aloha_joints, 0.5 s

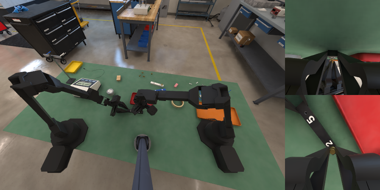R joints 73 36 74 -1 70 -159, 213 12 883, 2 0 -100, 78 -62 1, 11. L joints 45 16 139 108 44 -152, 226 116 865, -11 -82 -56, 99 -14 1, 19. Head 0 55. Camera -88 0 1508, 57 0 -82, 0 -100 0
[0.782, 0.272, 2.433, 1.890, 0.767, -2.652, 0.29, 1.271, 0.620, 1.293, -0.017, 1.226, -2.768, 0.16, 0.000, 0.960]

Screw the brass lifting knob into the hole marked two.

[0.782, 0.272, 2.433, 1.890, 0.767, -2.652, 0.22, 1.270, 0.620, 1.293, -0.019, 1.230, -1.698, 0.09, -0.001, 0.960]
